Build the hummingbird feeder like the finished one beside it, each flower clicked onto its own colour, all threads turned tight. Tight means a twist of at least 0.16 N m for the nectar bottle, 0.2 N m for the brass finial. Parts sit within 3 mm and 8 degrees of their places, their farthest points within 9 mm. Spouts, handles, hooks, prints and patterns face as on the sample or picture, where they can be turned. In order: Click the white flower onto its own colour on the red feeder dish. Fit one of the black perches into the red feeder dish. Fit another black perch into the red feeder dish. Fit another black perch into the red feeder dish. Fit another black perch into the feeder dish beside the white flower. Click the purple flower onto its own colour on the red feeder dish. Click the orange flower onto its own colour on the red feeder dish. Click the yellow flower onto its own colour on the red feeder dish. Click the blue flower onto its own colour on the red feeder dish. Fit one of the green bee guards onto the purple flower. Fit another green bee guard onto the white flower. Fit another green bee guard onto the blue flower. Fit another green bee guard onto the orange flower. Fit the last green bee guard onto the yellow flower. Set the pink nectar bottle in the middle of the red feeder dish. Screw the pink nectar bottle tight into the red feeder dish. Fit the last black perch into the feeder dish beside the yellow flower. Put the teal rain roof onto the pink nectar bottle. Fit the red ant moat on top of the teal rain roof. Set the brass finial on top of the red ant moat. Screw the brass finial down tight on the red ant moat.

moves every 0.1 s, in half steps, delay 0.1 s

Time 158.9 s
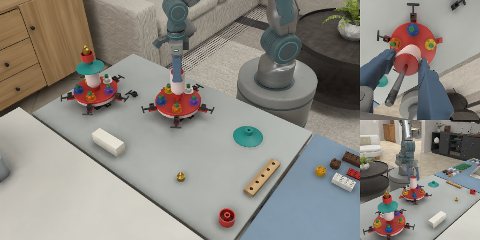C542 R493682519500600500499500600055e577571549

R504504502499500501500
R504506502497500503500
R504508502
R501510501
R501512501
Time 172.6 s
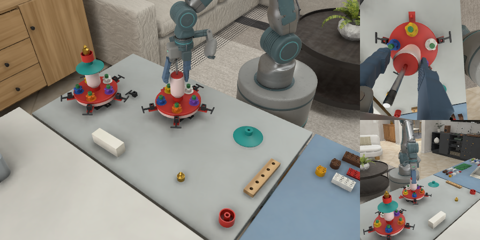C542 R500686514499600500596501529060e580570548

R504500502500502500490
R504500496500528500490
R505500488500564500490
R504500480499592499500
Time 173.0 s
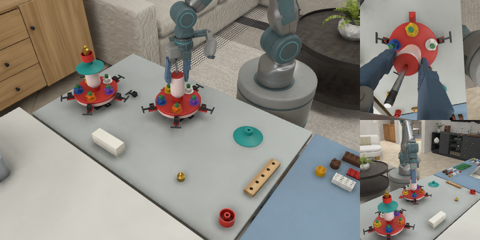C542 R500686514499600500597501523054e580570548

R499500477499606499500
R494500478497612500500
R490500480497614500500
R484500482497614500500
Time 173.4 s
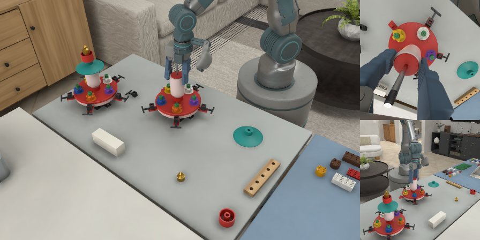C542 R499686509500600501587500451054e577571546

R482500486497614503500
R479500492497614503500
R478500496497614503500
R477500501497614503500
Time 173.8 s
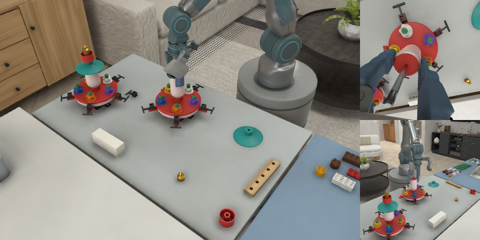C542 R495686505501600501521501402054e573572544

R478500506497614503500
R481500512498614504500
R483500517498614504500
R486500520498614504500
